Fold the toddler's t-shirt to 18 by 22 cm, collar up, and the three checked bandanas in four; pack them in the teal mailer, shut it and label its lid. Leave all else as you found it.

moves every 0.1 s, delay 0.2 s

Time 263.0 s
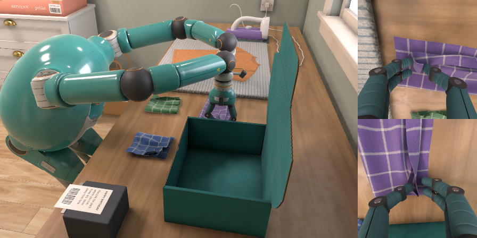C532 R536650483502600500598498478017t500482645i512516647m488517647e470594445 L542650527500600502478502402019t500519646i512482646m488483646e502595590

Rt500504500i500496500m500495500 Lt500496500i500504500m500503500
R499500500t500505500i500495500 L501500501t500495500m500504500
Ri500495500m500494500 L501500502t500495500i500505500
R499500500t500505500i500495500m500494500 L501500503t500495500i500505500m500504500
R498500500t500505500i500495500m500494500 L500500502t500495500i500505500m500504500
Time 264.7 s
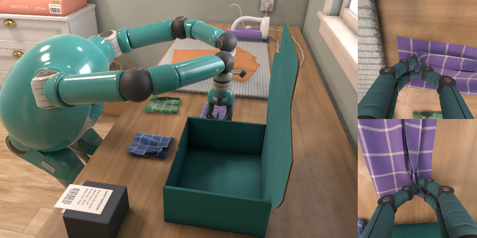C532 R535650483502600500598498478000t500495646i512504647m488502647e470593444 L542650529500600502478502402000t500505647i512493648m488499646e501595591

R499499500 L501499501500503500500m500518489
R499497500 L501497501500507500500t500470479
R499494500 L500495502500511500500
R498492500500500501500 L499493502499514500500
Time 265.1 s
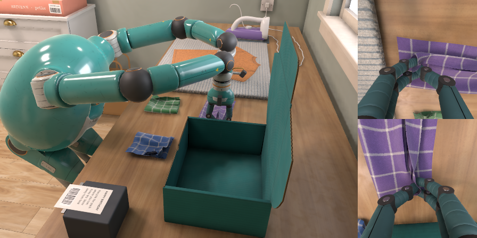C532 R534649483502600500598498478000t500495646i512504647m488502647e470593444 L542650529500600502473502404000t500503645i512494648m488501644e501595591

R497491500 L499492503499517500500
R497491500 L498492503500518500500
R496490500 L498492503500518500500
R495490500500500501500 L498491503499518500500
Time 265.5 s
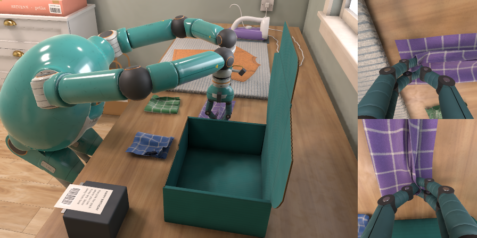C532 R533646483501600500598499478000t500495646i512504647m488502647e469591443 L542647530500600501451501413000t500502645i512494648m488501644e501594593

R495491500 L498491503499518500500
R495492499 L497492503500519500500
R495491499 L496493502500519500500i500528484e498495504
R494491500 L496492502500518500500e498495504
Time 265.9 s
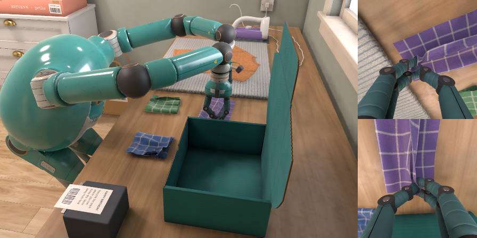C532 R531642484500600500598499478000t500495646i512504647m488502647e468590443 L541643531500600500429500430000t500502645i512494648m488501644e501593594

R493491501 L495492503500518500500e498496505
R492492501 L494493504500518500500e499497505
R491492500 L493493504500518500500e499497505
R491491500 L493492503500518500500
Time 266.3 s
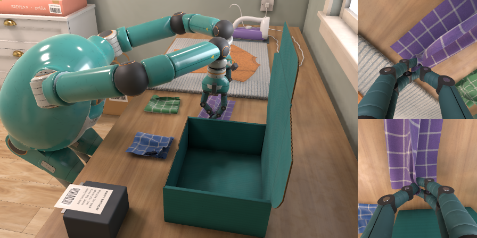C532 R528638484501600500598499478000t500495646i512504647m488502647e467587441 L538640532500600500412500452000t500502645i512494648m488501644e500591596

R490492500e496493496 L491493504500519500500
R489490501e494490495 L491491504500519500500
R487491501 L489492504500518500500
R486491500500501501500 L488492504500518500500
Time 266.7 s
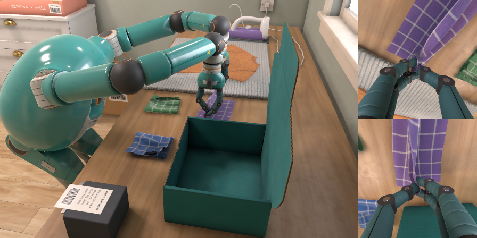C532 R524634485501600500598499479000t500495646i512504647m488502647e465584439 L535636533500600500402500479000t500502645i512494648m488501644e499590599

R484489500 L486491505501517500500
R481488501 L483489506501516500500
R478488501 L479488506500515500500
R475488500 L477489507500514500500
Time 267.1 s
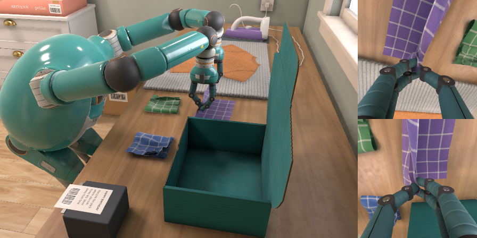C532 R517630486500600500598500478000t500495646i512504647m488502647e462581436 L528632535500600500400500504000t500502645i512494648m488501644e498588602

R474489500 L476491507501511500500
R474491500e488492489 L477493506501507500500
R476493500e488492490 L479495505
R478495499e489493491 L481496505
